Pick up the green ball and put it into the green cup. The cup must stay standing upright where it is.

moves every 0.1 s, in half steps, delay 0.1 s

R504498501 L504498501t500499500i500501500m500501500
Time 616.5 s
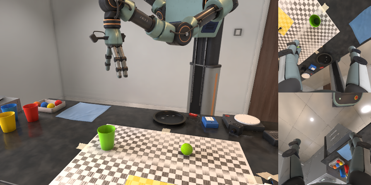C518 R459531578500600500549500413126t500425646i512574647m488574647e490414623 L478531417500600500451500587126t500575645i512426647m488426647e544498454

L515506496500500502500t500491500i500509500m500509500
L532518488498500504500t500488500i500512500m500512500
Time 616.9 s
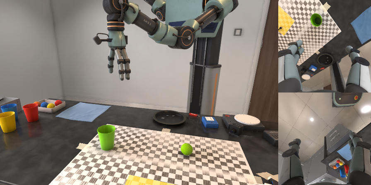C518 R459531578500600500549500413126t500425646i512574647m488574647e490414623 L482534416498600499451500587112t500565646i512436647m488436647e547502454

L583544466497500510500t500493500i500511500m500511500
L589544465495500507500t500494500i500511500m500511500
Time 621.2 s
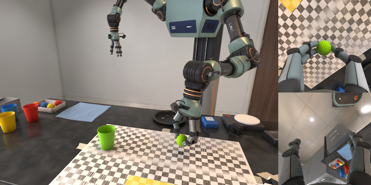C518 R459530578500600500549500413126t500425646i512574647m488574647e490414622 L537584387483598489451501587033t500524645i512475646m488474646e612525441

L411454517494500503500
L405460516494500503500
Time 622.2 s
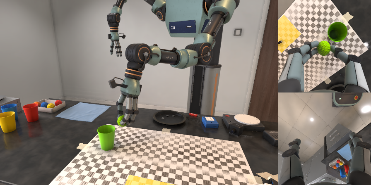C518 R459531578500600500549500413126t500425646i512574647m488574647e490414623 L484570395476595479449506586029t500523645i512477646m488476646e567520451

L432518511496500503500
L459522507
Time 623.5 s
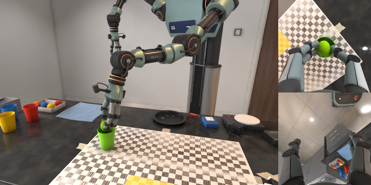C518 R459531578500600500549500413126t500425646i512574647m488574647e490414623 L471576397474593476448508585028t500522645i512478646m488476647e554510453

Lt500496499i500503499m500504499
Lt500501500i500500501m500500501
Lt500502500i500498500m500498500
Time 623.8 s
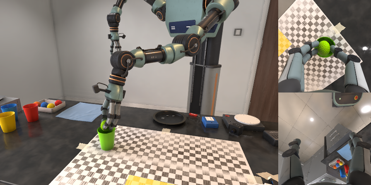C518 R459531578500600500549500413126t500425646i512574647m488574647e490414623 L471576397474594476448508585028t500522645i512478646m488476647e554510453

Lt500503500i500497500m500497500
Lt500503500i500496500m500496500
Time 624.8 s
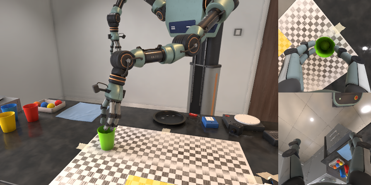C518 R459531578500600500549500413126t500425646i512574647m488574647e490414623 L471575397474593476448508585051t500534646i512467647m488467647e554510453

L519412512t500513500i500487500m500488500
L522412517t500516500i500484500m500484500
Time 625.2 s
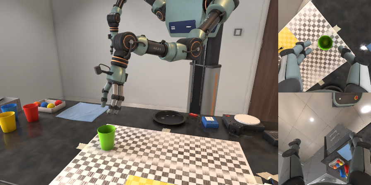C518 R459531578500600500549500413126t500425646i512574647m488574647e490414623 L474558399474593476448508585078t500548646i512453647m488454647e557514455

L509478505
hold
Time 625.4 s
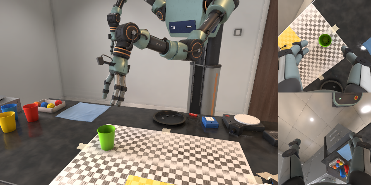C518 R459531578500600500549500413126t500425646i512574647m488574647e490414623 L476552401474593476448508585090t500554646i512447647m488447647e558515455

hold
hold
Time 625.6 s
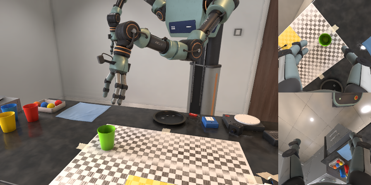C518 R459531578500600500549500413126t500425646i512574647m488574647e490414623 L476552401474593476448508585091t500554646i512447647m488447647e558515455

hold
hold
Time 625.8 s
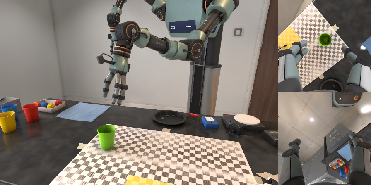C518 R459531578500600500549500413126t500425646i512574647m488574647e490414623 L476552401474594476448508585091t500555646i512447647m488447646e558515455

hold
hold
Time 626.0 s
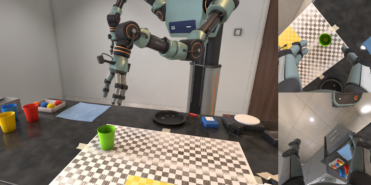C518 R459531578500600500549500413126t500425646i512574647m488574647e490414623 L476552401474594476448508585091t500555646i512447647m488447646e558515455

hold
hold
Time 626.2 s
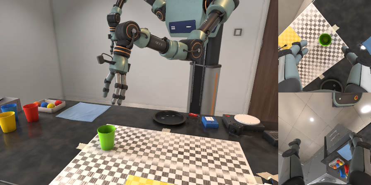C518 R459531578500600500549500413126t500425646i512574647m488574647e490414623 L476552401474594476448508585091t500555646i512447647m488447646e558515455

hold
hold
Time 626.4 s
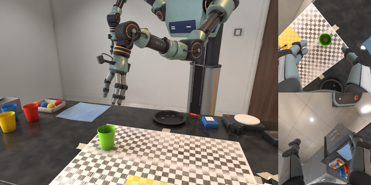C518 R459531578500600500549500413126t500425646i512574647m488574647e490414623 L476552401474594476448508585091t500555646i512447647m488447646e558515455

done
